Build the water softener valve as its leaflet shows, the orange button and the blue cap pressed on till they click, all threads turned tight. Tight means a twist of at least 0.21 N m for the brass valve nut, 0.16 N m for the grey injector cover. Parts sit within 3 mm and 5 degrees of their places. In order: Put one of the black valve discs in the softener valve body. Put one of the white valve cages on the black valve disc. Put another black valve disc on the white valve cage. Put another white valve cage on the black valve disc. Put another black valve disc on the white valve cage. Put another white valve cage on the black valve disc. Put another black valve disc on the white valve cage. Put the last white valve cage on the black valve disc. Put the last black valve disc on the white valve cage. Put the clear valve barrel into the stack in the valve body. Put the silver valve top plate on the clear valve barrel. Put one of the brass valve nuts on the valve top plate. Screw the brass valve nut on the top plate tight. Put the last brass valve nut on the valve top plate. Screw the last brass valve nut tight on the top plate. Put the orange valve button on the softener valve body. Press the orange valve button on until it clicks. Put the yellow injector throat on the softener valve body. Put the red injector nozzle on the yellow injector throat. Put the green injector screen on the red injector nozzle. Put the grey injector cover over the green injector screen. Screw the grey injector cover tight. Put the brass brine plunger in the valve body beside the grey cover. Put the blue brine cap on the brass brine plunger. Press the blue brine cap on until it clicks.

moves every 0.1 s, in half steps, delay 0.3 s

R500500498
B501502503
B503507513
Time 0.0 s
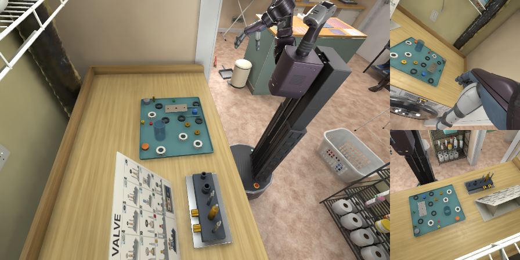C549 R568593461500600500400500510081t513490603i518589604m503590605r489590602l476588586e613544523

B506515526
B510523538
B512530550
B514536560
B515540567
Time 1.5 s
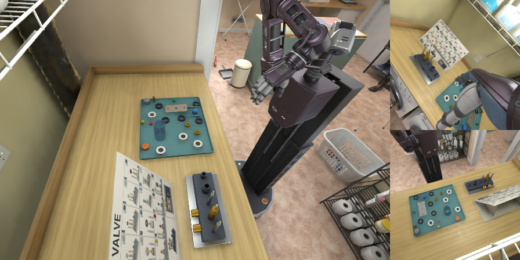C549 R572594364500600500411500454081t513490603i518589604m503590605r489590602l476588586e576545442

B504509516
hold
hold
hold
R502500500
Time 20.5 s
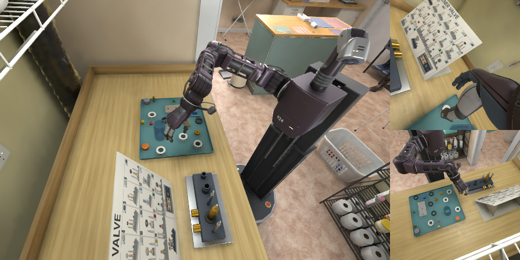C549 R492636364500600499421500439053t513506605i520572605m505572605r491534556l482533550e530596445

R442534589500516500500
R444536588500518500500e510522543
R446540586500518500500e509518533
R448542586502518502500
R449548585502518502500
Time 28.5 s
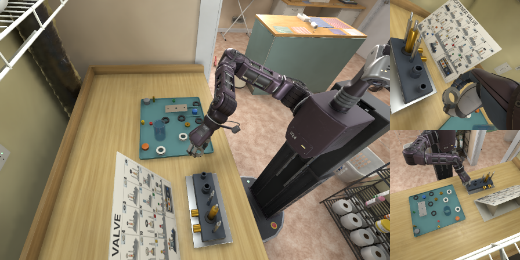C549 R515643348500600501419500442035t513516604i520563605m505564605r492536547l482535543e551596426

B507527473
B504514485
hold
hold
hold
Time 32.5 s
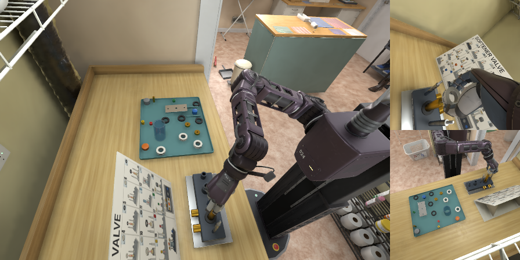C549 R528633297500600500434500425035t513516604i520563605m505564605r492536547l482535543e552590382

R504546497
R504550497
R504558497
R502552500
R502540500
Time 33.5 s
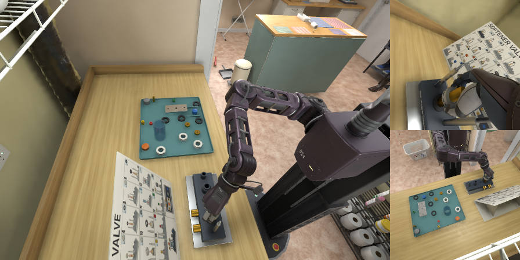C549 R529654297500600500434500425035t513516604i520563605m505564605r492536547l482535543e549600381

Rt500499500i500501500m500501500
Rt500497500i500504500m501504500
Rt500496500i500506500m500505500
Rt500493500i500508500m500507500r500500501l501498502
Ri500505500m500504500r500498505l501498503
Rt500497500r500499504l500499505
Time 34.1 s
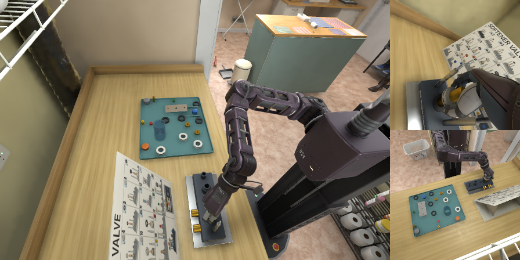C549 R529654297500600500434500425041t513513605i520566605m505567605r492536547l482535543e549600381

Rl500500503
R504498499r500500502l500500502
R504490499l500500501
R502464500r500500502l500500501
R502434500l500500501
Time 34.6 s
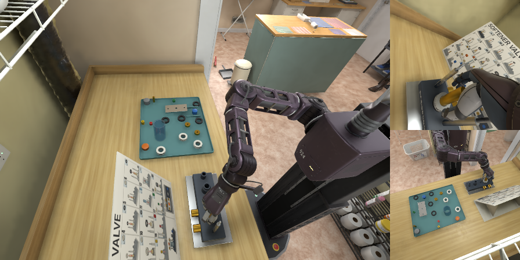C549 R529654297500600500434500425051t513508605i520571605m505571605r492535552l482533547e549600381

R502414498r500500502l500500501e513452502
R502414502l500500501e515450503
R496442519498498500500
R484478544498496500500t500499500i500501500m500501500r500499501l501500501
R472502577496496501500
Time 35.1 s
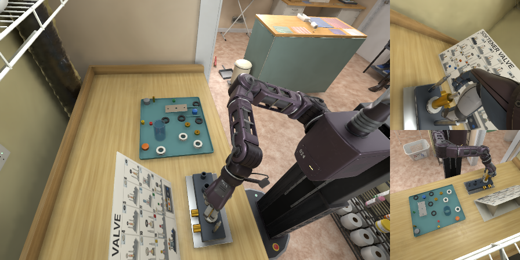C549 R529638297500600500434500425051t513508605i520571605m505571605r492534554l482533549e552592382

R466512598496494503500
R464514609497492505500
R467516610497492505500e518526604
R469516610496494503500e526526601
R472516607496494503500e530528592
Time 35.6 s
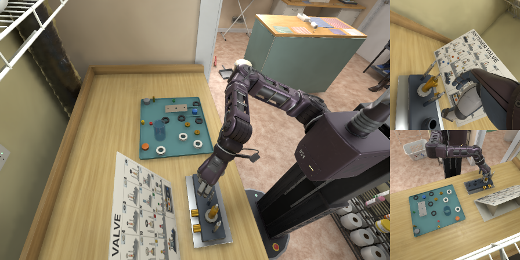C549 R521637317498600497438496422052t513507605i520572605m505572605r492533555l482533550e553595402

R473516609496496503500e535530587
R473516609496496503500
R475516611496496503500
R476518609
R478518608499498504500
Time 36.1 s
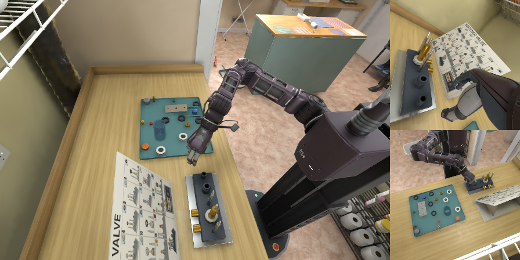C549 R513641346495600493442491419052t513507605i520572605m505572605r492533555l482533550e561603426

R481518610497498505500
R483520611496500503500e551520553
R485520613496502503500
R487520613496502503500
R489522612496502503500
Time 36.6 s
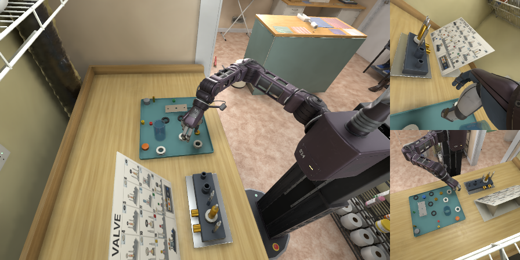C549 R507646375492599489443487419052t513507605i520572605m505572605r492533555l482533550e574611442

R494522613497502505500
R498522613497504505500
R502522612496506503500
R504524611496506503500
R510526612496506503500
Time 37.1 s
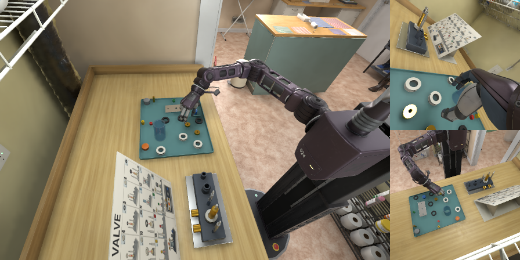C549 R505652405489598486442482421052t513507605i520572605m505572605r492533555l482533550e585616450

R515528609496506503500
R523528606496506503500
R528530601496506503500
R525526577498506502500
R522520551
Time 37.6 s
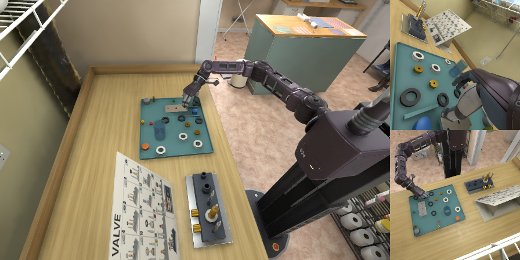C549 R508659435485597482438477425052t513507605i520572605m505572605r492533555l482533550e592618454

R513510524500502500500
R505502507
hold
hold
hold
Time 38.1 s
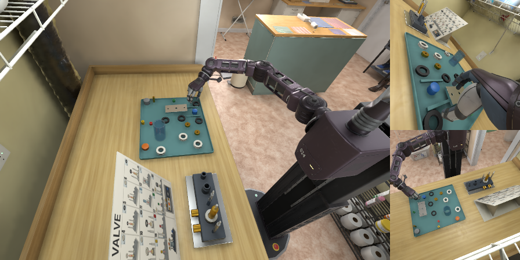C549 R512664447484597481436475427052t513507605i520572605m505572605r492533555l482533550e595619456

hold
R499498496
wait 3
R502524498
R500546498
R500550498
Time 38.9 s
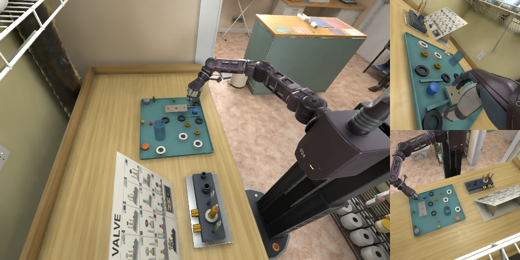C549 R512664447484597481436475427052t513507605i520572605m505572605r492533555l482533550e595619456

R499538496
R500520498
R498506500
R489500506
R476500515
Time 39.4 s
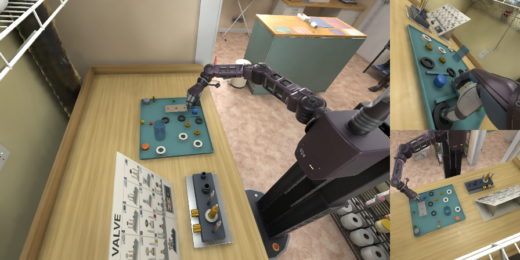C549 R511674447484597481436475427052t513507605i520572605m505572605r492533555l482533550e593622454

R471500518t499499500
R472500516
R483496509
R496490503
R504476499502500500500
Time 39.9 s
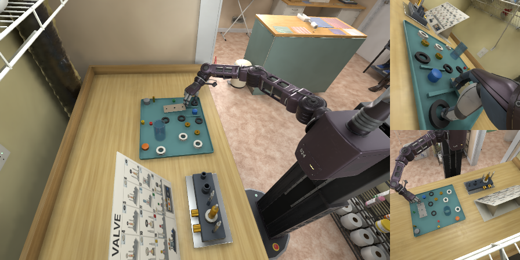C549 R506674451484597481436475427052t514507605i520572605m505572605r492533555l482533550e585625450

R508466498504500499500
R513472504509500494500
R516488509514500487500
R519498515519500484500
R520500517521500482500
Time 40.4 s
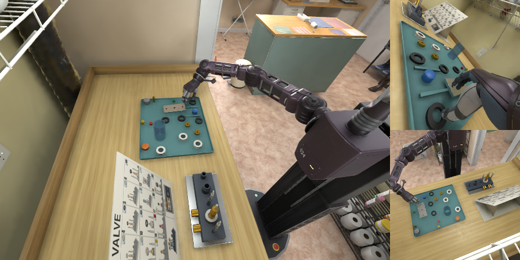C549 R507669452486598484436479427053t512507605i520572605m505572605r492533555l482533550e585622450

R519500515517500484500
R512500508512500489500
R507498503
hold
R502498498
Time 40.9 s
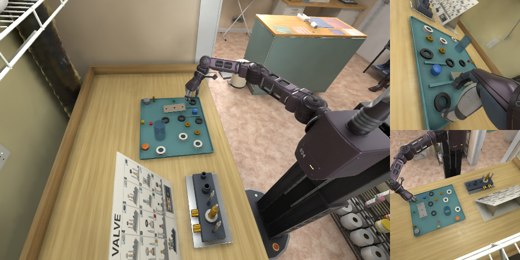C549 R511669457499600499434499425053t512506605i520572605m505572605r492533555l482533550e586620451

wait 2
R503516495
R505532493
R505536493t500504500i500498500m500497500
R503526495t500502500m500498500
R502514498t500504500m500498500
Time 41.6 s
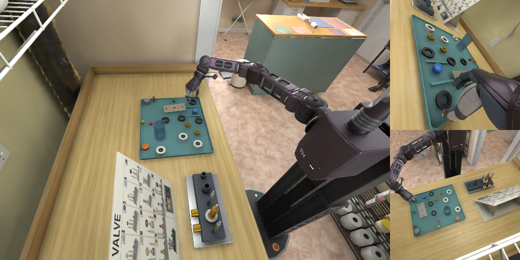C549 R511671457500600500434500425053t512506605i520572605m505572605r492533555l482533550e586621451

Rt500500499
R502500498502500500500
Rt500504500i500495500m500495500
Rt500505500
Rm500495500
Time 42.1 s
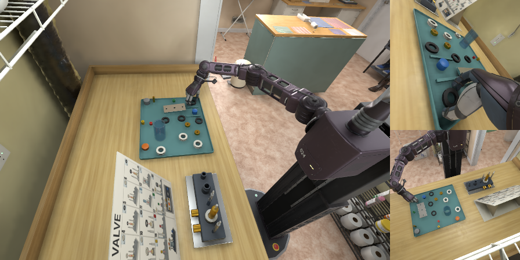C549 R512676456500600500434499425048t513509604i520570605m505570605r492533555l482533550e585622450

Rt500504500i500495500m500495500
Rt500504500i500495500m500495500
Rt500504500i500495500m500495500
Rt500501500i500499500m500499500
Rt500506499i499497499m500497499r500501499l500500499
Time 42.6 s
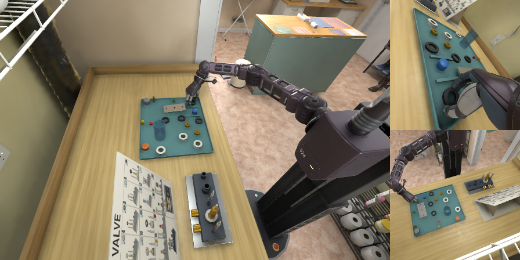C549 R512676456500600500434500425038t513514604i520564606m506565606r492533555l482533550e585622450

Rt501511499i499495499m500495499r500500498l500500498
Rt501512498i499494499m500494498r500500497
Rt501512498i499492499m500493499l500500498
Rr500500498l500500498
Rr500500498
Rr500500498l500500498
hold
R502498498r500500498l500501498
R502484487
R500468471500498500500
R497454444t501512498r499501498l500501498
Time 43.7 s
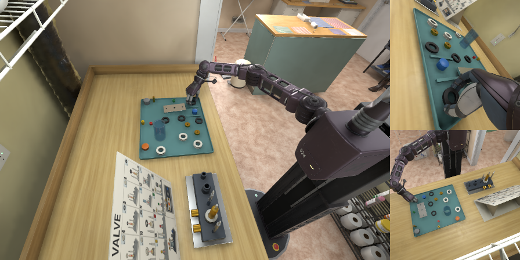C549 R512676456500600500434500425036t513516604i520563605m506564605r492533550l482534545e586622451

R496448419500496500500e514474511
R498444405500496500500
R498444398500496500500
R498446398498496500500r500501499
R498448398498496500500
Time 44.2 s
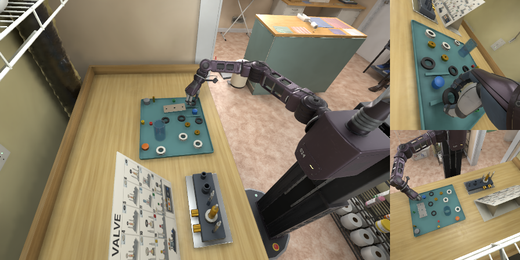C549 R511665441500600500436500423036t513515604i520563605m506564605r491534548l482535543e589617453

R500450398500496500500
R502450396500496500500
R504454395
R506456395498498500500
R506458395e469478478
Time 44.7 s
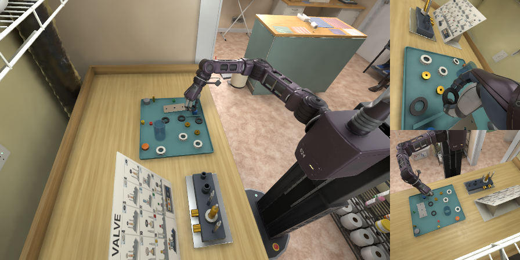C549 R510652415500600501438500421036t513515604i520563605m506564605r492535547l482535543e586614451

R508460395500498500500e464476472
R509460392500498500500
R511464392
R513466391
R513468391
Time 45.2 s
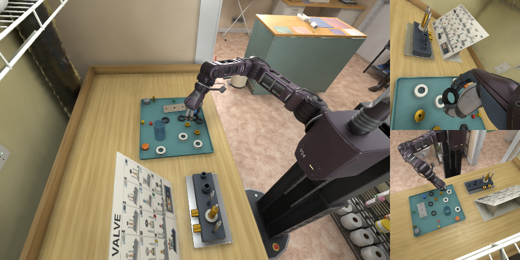C549 R511641388500600500440500420036t513515604i520563605m506564605r492535547l482535543e577609445

R515472391
R517476391e459472445
R519478390500502500500e460472441
R522482392e463472438
R523484389498502500500
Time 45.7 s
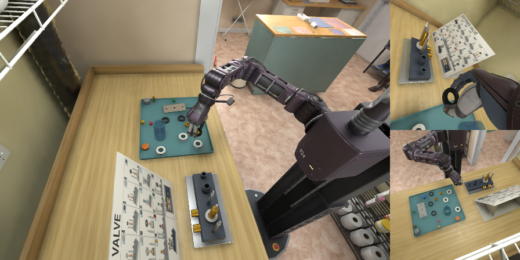C549 R514633360500600500440500420036t513515604i520563605m506564605r492535547l482535543e565603432

R526488391498504500500
R527492391
R529498390500504502500
R529502390e478478410
R529506390500504500500
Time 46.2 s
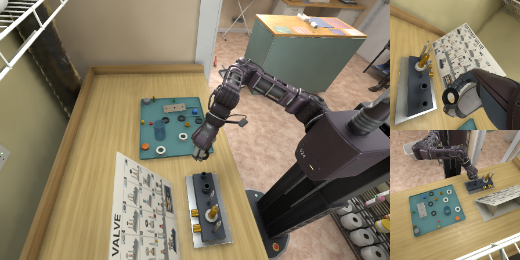C549 R520630332500600500438500422036t513515604i520563605m506564605r492535547l482535543e556597413

R532508392498504500500
R531512398498504500500
R525510420500504500500
R516508444
R509504472
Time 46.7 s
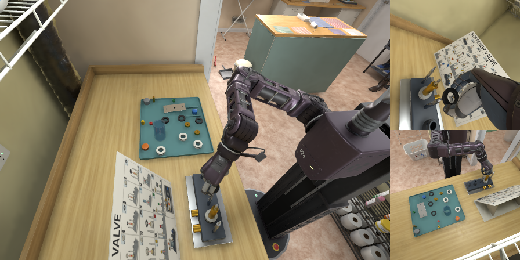C549 R527632304500600500435500424036t513515604i520563605m506564605r492535547l482535543e551594389

R504504491
hold
hold
hold
hold
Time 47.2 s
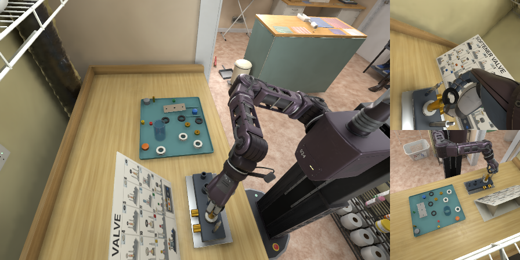C549 R528633296500600500434500425036t513515604i520563605m506564605r492535547l482535543e551594381

hold
hold
R504500501
hold
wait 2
R502522500e498504502
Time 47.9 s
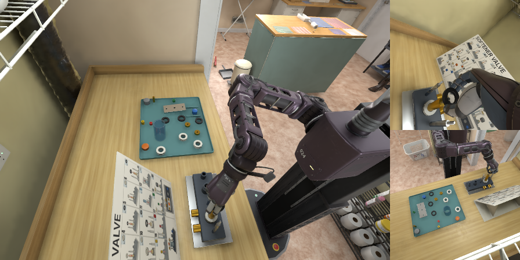C549 R529633297500600500434500425036t513515604i520563605m506564605r492535547l482535543e551594382

R502544500
R502552500
R502548500
R502550500
R504554499
R504548499
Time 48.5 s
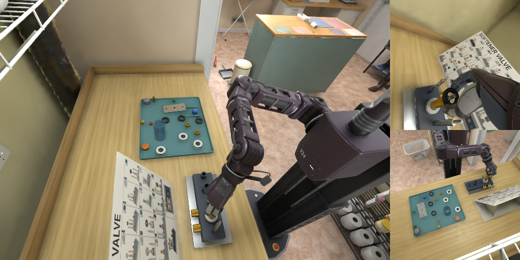C549 R528642297500600500434500425036t513515604i520563605m506564605r492535547l482535543e550598382

R502540500
R502522500
hold
hold
hold
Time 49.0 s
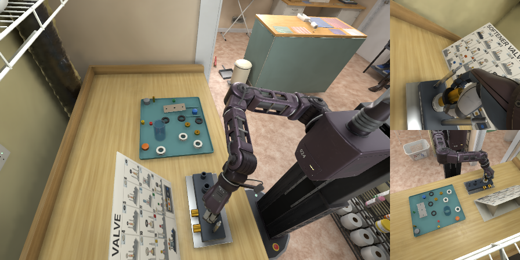C549 R528654297500600500434500425036t513515604i520563605m506564605r492535547l482535543e548605382

Rt500506499i500497499m500497499
Rt501500500i500499500m500499500
Rt500498500i500502500m500502500
R504498497t500496500i500504500m500504500
Rt500493500i500508500m500508500r500500501l500500501
Rm500506500r500499505l501498502
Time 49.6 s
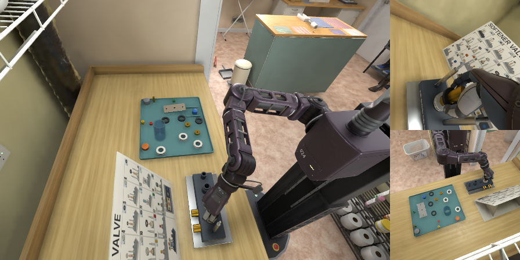C549 R528654297500600500434500425037t513514604i520564605m506565606r492535547l482535543e548605382

Rt500496500i500504500m500503500r500499504l500498504
Rl500499503
R502498500r500500502l500500502
R502496500l501500504
R502480500r500500502
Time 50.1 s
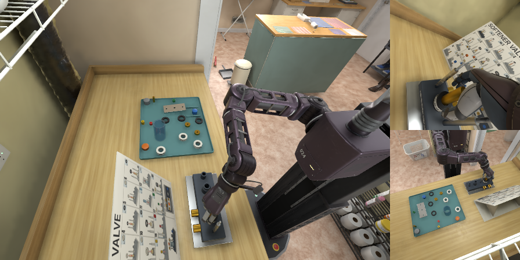C549 R529654297500600500434500425052t513507604i520572605m506572606r492534551l482533546e548605382

R502452500r500500502l501499502e506466499
R504426499l500500501
R504412497r500500502
R499426506500502502500
R492456524
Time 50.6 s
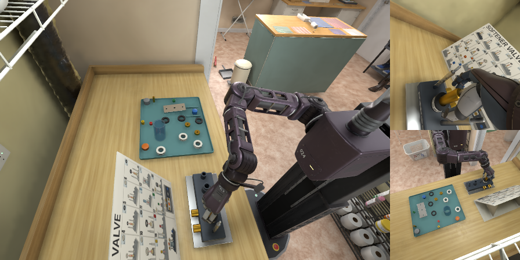C549 R528648297500600500434500425052t513507604i520571605m506571606r492534554l482533549e550599382

R483490550500506500500m500501500
R473510579500510498500
R468520596500510500500e504512585
R467524602500510500500e509516588
R467526602500512500500e515516587
